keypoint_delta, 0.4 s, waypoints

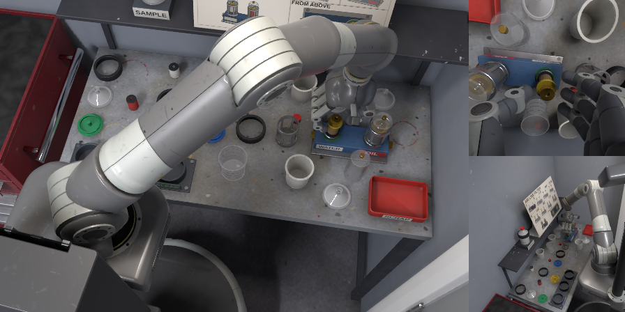R 240 1072 638, -6 100 1, -99 -6 8, 45, tips 0 -35 176, 30 31 178, 0 33 178, -30 31 178. Base. Camera 1199, -1 90 45, 100 1 0

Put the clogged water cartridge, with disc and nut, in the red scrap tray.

R504521500486501500496496500t500500500i500501500m500500500r500501500 B500500500
